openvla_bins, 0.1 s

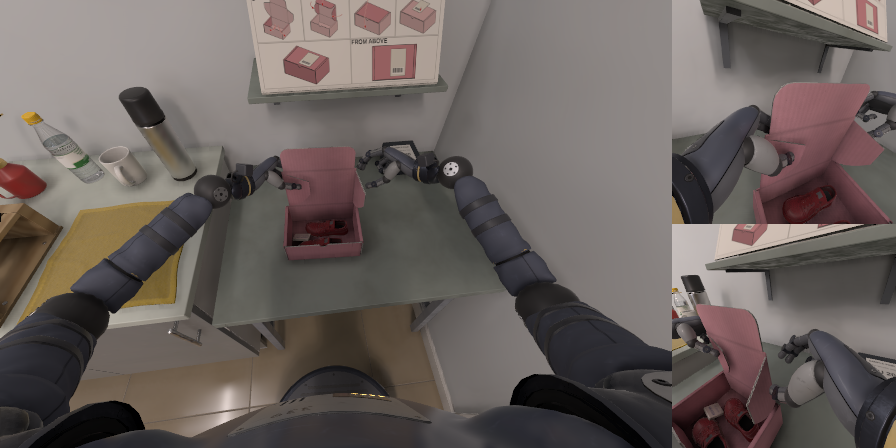R 83 -133 687, -74 40 53, -28 -91 30, 43, tips 14 18 124, 24 76 125, 7 76 125, -10 40 66, -22 40 59. L -104 -117 687, 76 27 59, -3 92 -39, 5, tips 14 -33 124, 23 -55 123, 8 -50 125, -10 -43 56, -22 -42 51. Base. Head -3 54. Camera 671, 0 -59 -81

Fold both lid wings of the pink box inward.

128 128 128 130 129 129 136 128 128 128 128 129 128 128 129 128 128 128 128 128 128 128 128 128 128 128 128 128 1 128 128 128 128 128 128 128 128 128 128 128 128 128 128 128 128 128 128 128 128
